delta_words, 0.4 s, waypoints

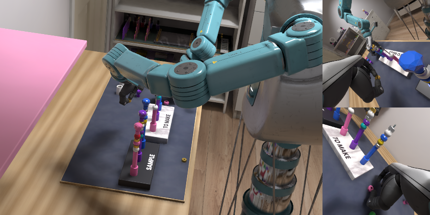R 113 908 1687, -4 100 -1, -98 -4 -18, 17, tips 17 25 106, 17 69 107, 7 44 74. L -23 809 1457, -12 99 10, -40 4 -92, 3, tips 18 -34 106, 18 -59 108, 7 -45 64. Base. Camera 939, 5 49 87, 99 -10 0

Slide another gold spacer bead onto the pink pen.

R right 0t500499500i500500500m500500500 L right 18 up 35 near 7 ccw 17 tipright 2 close 3t501499499i500503499m500500500 B500500500
